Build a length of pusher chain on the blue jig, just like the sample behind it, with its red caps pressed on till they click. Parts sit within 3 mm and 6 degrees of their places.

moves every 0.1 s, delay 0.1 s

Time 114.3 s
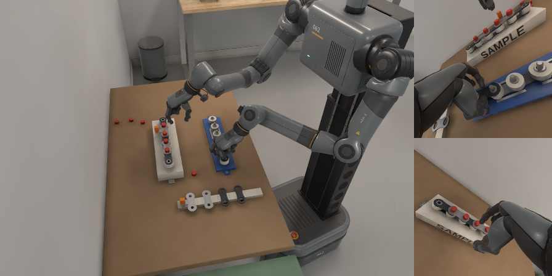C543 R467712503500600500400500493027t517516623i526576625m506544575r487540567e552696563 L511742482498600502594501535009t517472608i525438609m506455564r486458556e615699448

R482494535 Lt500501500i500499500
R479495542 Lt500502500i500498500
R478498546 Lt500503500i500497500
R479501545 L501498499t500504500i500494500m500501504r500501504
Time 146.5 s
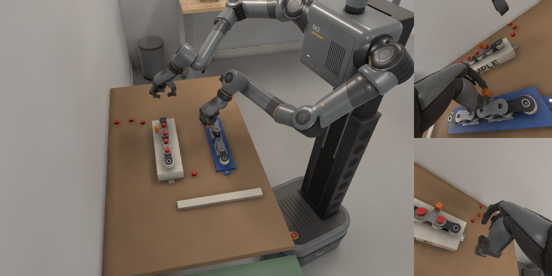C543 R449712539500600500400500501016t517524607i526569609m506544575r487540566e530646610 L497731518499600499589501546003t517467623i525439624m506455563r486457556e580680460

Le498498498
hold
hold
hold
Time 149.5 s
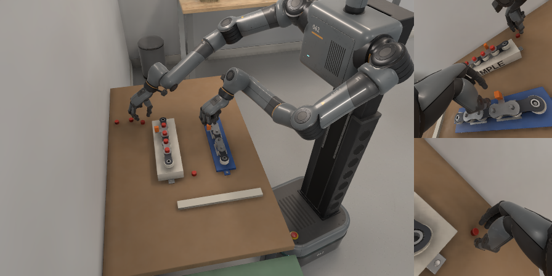C543 R422740542500600500406500467033t517523624i526571625m506572625r487540566e521659584 L499725512498600500589502546012t517474623i525434625m506455569r487458561e577675450

Rt501507498i500496499m500496499r500501498 L515492448500498499500m500501504r500501504e525506462
Rt500500499i500499500m500499500r500501500 L514492448500497499500e525502462
Rt500498500i500501500r500500501 L514492449m500500501e525498463
L515492450500498500500e527495465
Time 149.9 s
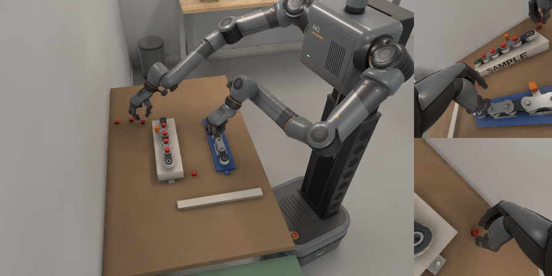C543 R422740541500600500406500467025t517527623i525568624m506569624r487541565e521659584 L504721490499600500587501549013t516474623i525433625m506457574r487460566e587676433

Rm500501500 L515492450500498500500e528493467
L514492449500498499500e528491469
L514492449499498499500e529489471
L514491449499497500500e531488473
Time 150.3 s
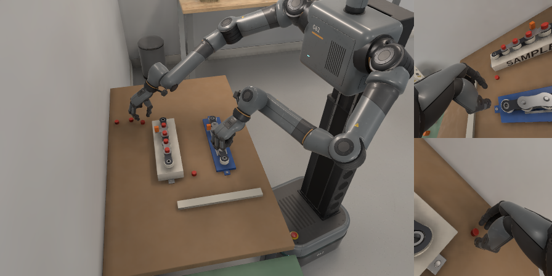C543 R422740541500600500406500467030t517523623i526570624m506570624r487540567e521659584 L510718467499600500586501552013t516474623i525433625m506456575r487460566e599673418

L515492450500497500500e532486475
L515493449500498499500e532484477
L515494449500498499500e532483479
L514495449500498500500e531482482
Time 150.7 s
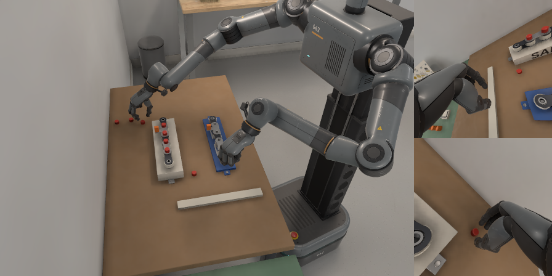C543 R422740541500600500405500467030t517523623i526570624m506570624r487540567e521659584 L516714445499600500584501555013t516474623i525433625m506456575r487460566e613667406

L513496454500498500500
L511498460
L509499470500498500500
L506499480
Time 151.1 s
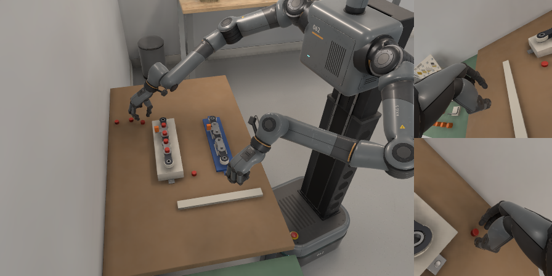C543 R422740541500600500406500467030t517523623i526570624m506570624r487540567e521659584 L522713425500600500582500557013t516474623i525433625m506456575r487460566e625660400

L503500490
hold
hold
hold
R500506498
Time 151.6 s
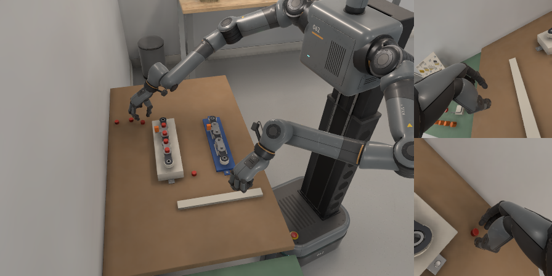C543 R422740541500600500405500467030t517523623i526570624m506570624r487540567e521659584 L523713419500600500582500558013t516474623i525433625m506456575r487460566e628658399

R500512495t500503500i500498500m500498500
R500514496i500499500m500499500
R500512499t501510498i500496499m500496499r500500498
R500507500t500503500i500497500m500496500r500501500
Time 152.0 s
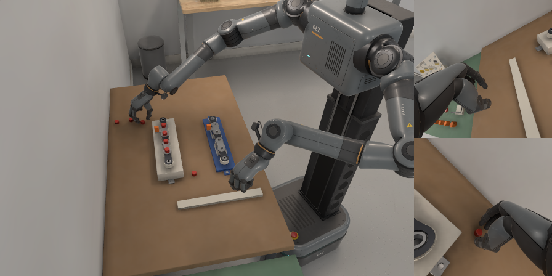C543 R421744540500600500406500467027t517525623i526569624m506569624r487540567e521661580 L523713419500600500582500558013t516474623i525433625m506456575r487460566e628658399

R500503500t500507500i499492500m500491500r500500501
Rt499506501i499491501m500491501r500500501
Rt500507499i500498500m500497499r500500499
Rt502517494i500494497m500494496r500500497
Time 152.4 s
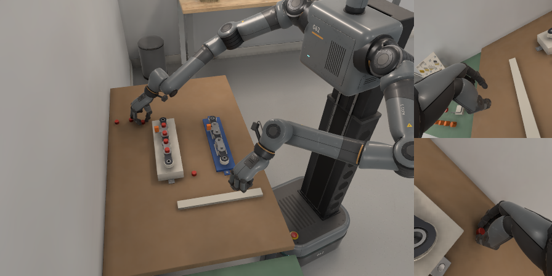C543 R421746540500600500405500467014t517532624i525562625m506562625r487540567e521662578 L523713419500600500582500558013t516474623i525433625m506456575r487460566e628658399

Rt504527489i499489495m500490494
Rt503523490m500489495r500500497
R500498500t503523490i499485495m500487494r500500497
R501488500500499500500t502520492i499487495m500488495r500500497
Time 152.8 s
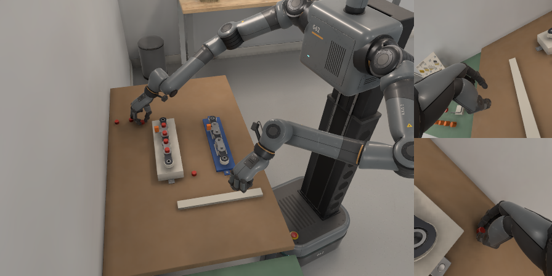C543 R421746540500600500405500467010t517536622i525563624m506562624r487540564e521662578 L523713419500600500582500558013t516474623i525433625m506456575r487460566e628658399

R503475499500498500500t502514495i499489497m500491497r500500497e498484522
R509463498500496500500r500500497
R516456496499494500500t502517494
R522453494499490499500t502520493i499488496m500490496r500501497
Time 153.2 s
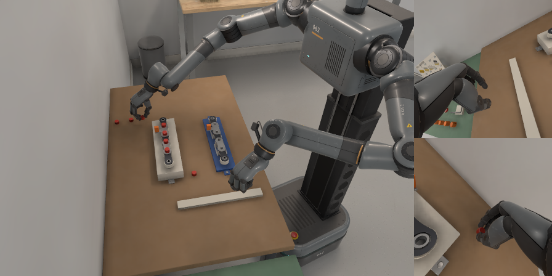C543 R423737539500600501407500464010t517535623i525563624m506561624r487540560e521657587 L523713419500600500582500558013t516474623i525433625m506456575r487460566e628658399

R528457491500487499500t503523491i499487495m500489495
R534468488500484499500t503524490i499486495m500488495
R539482487500482499500r500501499
R540492487500482499500
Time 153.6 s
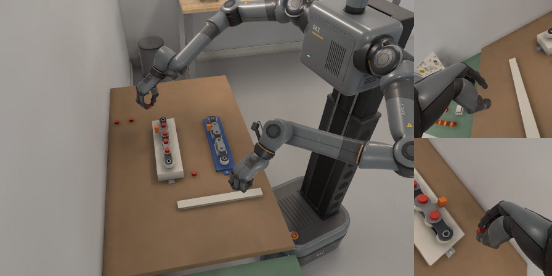C543 R435719536499600500415499448010t517535623i525562624m506561624r487541557e524646602 L523713419500600500582500558013t516474623i525433625m506456575r487460566e628658399

R540498486500482499500
R541501486499481498500e506487512
R541501487499481499500
R541502486500481499500
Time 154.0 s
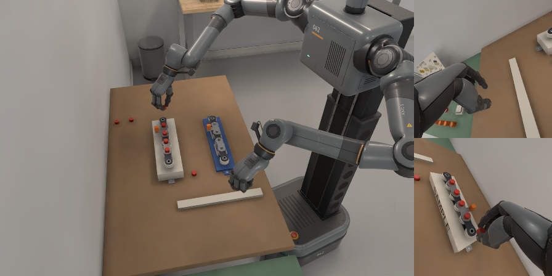C543 R452717530499600500432500427010t517535623i525562624m506561624r486542557e528641609 L523713419500600500582500558013t516474623i525433625m506456575r487460566e628658399

R542505486500481499500
R541506486500481499500
R541509487500481499500
R540510487500481499500
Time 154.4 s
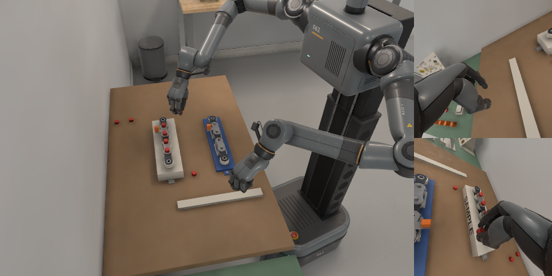C543 R470718524499600500455500411010t517535623i525562624m506561624r486542557e530638613 L523713419500600500582500558013t516474623i525433625m506456575r487460566e628658399

R540510487500481499500t503521492i499488496m500490495r500501500
R541509486500481499500t503522491i499487496m500489495
R540509486500482499500t503521492i499488496m500490495
R537511488500484499500t502516495i499490497m500492497
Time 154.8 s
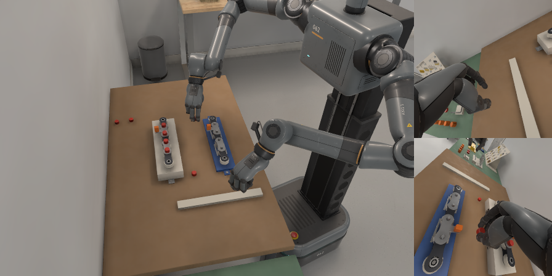C543 R488723518499600500483500402010t517535623i525563624m506561624r486543557e531639613 L523713419500600500582500558013t516474623i525433625m506456575r487460566e628658399

R532512490500485499500t502516494
R524511492500489500500
R516509494500493500500
R509505497500496499500
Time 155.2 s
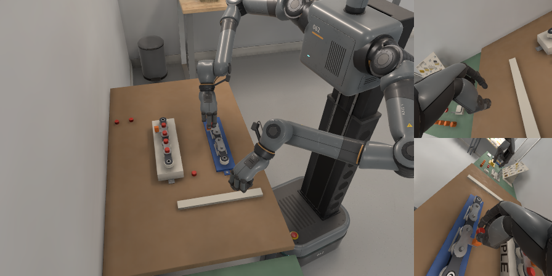C543 R501727513499600500504500400010t517535623i525563624m506561624r486543557e530642612 L523713419500600500582500558013t516474623i525433625m506456575r487460566e628658399

R503502500
hold
hold
R504503502497500500500
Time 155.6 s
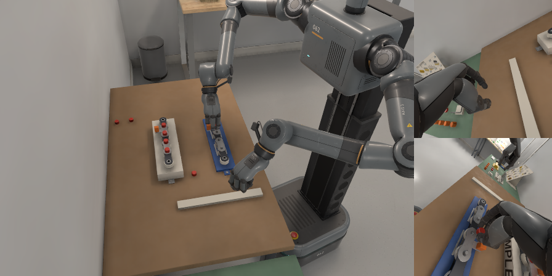C543 R504729512500600500508500400010t517535623i525563624m506561624r486543557e530643611 L523713419500600500582500558013t516474623i525433625m506456575r487460566e628658399

R508507503495500500500
R507509502
R503509501
R500510500
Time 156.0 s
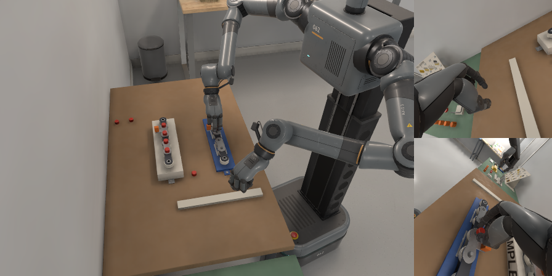C543 R506731513500600496508496400010t517535623i525563624m506561624r486543557e531643612 L523713419499600500582500558013t516474623i525433625m506456575r487460566e628658399

R500511500
R500512500e498505496
R500513501e498504496
R500513501t502520493m500491496
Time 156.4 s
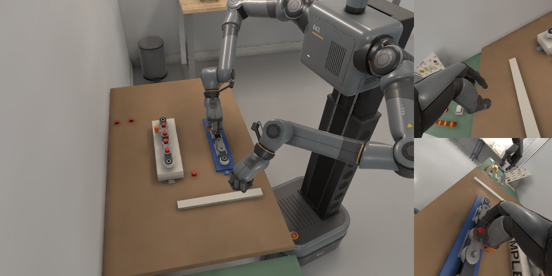C543 R506735513500600495508495400010t517534623i525562624m506560624r486543557e531645611 L523713419499600500582500558013t516474623i525433625m506456575r487460566e628658399

R500511501t503522491i499489496m500490495
R500505501t503525490i499487496m500489495 L497502499500500499500
R500499501500500499500
R500498501
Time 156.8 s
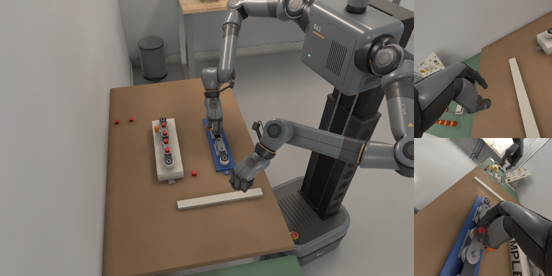C543 R506735513500600496508496400010t517535622i525562624m506560624r486543557e531645611 L524713419500600500582500558013t516474623i525433625m506456575r487460566e628658399

Ri499487495 L500499500
hold
R500499500t502517494i499490497m500491496
Rt502516494i499491497m500492496
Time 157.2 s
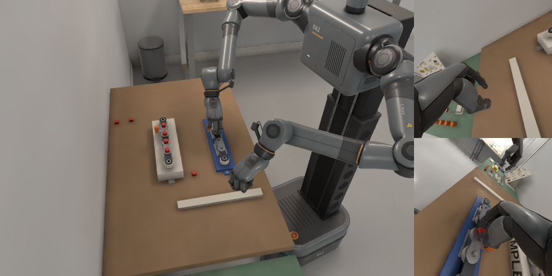C543 R506735513500600495508495400010t517535623i525563624m506561624r486543557e531645612 L523713419500600500582500558013t516474623i525433625m506456575r487460566e628658399

Rt502512496i499493498m500494497
Rt500504499i500497499m500498499
R500500500t500499500i500500499m500501500
Ri500501500
Rt500499500i500502500m500501500
Rt500498500i500502500m500502500
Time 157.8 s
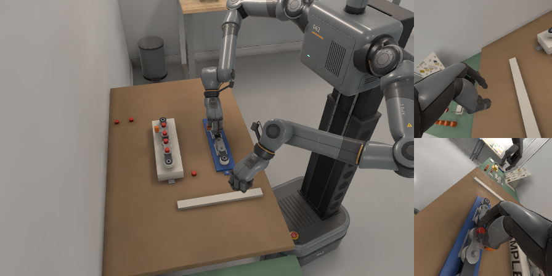C543 R506734513500600495508495400014t517533623i525565625m506563624r486543557e531645612 L523713419500600500582500558013t516474623i525433625m506456575r487460566e628658399

R500498500t500494500i500505500m500505500r500499501
R500488499t500494500m500505500r500499505
R499477496i500502500m500503500
R493476485500498500500t500495500i500503500m500504500r500499505
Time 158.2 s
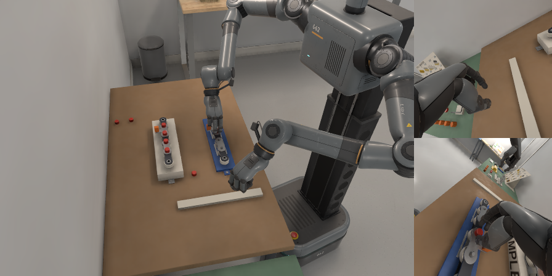C543 R506731512500600495508495400024t517528623i526569625m506567625r487542559e531644612 L523713419500600500582500558013t516474623i525433625m506456575r487460566e628658399

R487482472501496500500i500501500r500499505
R481495461502494500500m500502500
R477508455502493500500r500499503
R477516452501493500500t500499501r500499502
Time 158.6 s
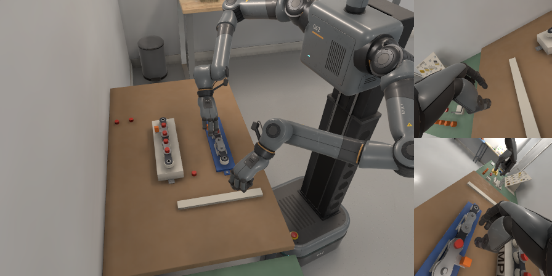C543 R499726500500600497515497401030t517524623i526571625m506570625r487541565e526645604 L523713419500600500582500558013t516474623i525433625m506456575r487460566e628658399

R478517453501493500500
R478517454501493501500e489518443
R478517455501493501500e493514439
R480516458501494501500
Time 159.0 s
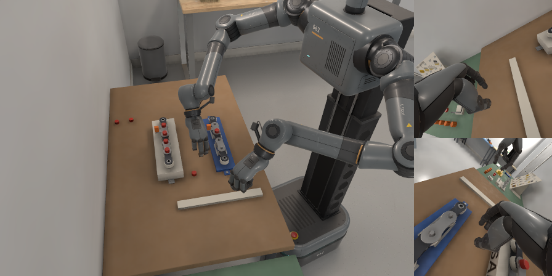C543 R489734479501600499525498403031t517523624i526570625m506570625r487540567e518655580 L523713419500600500582500558013t516474623i525433625m506456575r487460566e628658399

R482513463501495502500
R486510473500496502500
R491507482500497501500
R495503492
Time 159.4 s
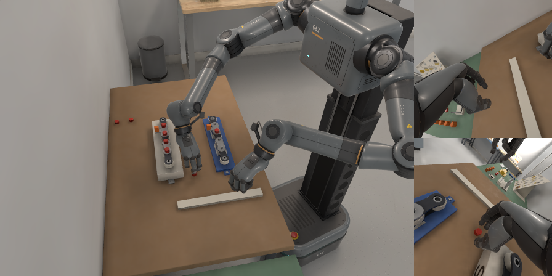C543 R482739465501600500533500405031t517523624i526570625m506570625r487540567e519660556 L523713419500600500582500558013t516474623i525433625m506456575r487460566e628658399

hold
hold
hold
hold
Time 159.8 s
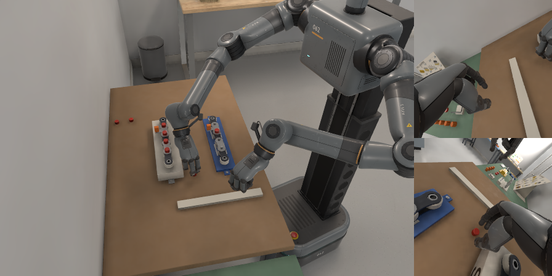C543 R481740464500600500533500406031t517523624i526570625m506570625r487540567e520660552 L523713419500600500582500558013t516474623i525433625m506456575r487460566e628658399

hold
R502506499
R504512498t500504500i500498500m500497500
R504514498t500505499i500499500m500499500
R502512499t501512497i500495499m500495498r500500498
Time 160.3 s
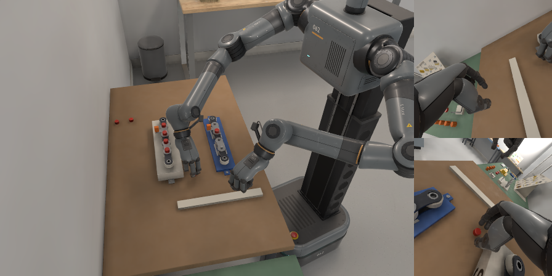C543 R482742463500600500533500406030t517524624i526570625m506570625r487540567e521661551 L523713419500600500582500558013t516474623i525433625m506456575r487460566e628658399

R500507500t500504500i500496500m500496500r500501500
R500503500t500507500i499491500m500491500r500500501
Rt500499500i500499500m500500501r500500501
Rt501513496i499493498m500494498r500500498
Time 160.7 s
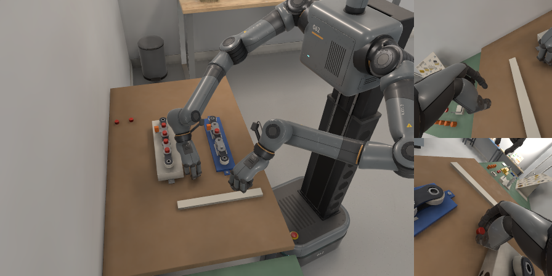C543 R482746463500600500533500406016t517532623i525565625m506564624r487541566e522663548 L523713419500600500582500558013t516474623i525433625m506456575r487460566e628658399

Rt502521492i499490496m500492495r500500497
Rm500491496r500500497
Rt503519493i499488496m500491496r500500497
R500498500t503515495i499490497m500493497r500500497
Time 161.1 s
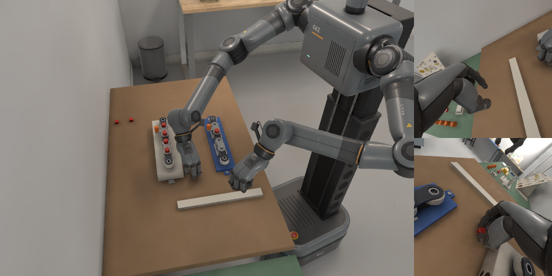C543 R482746463500600500533500406011t516535622i525563624m506562623r487540564e522663548 L523713419500600500582500558013t516474623i525433625m506456575r487460566e628658399

R500488501t502514496i499491498m500493498r500500497
R501478503t502514495r500500497
R504475515i499491497e488486533
R508477529r500501497
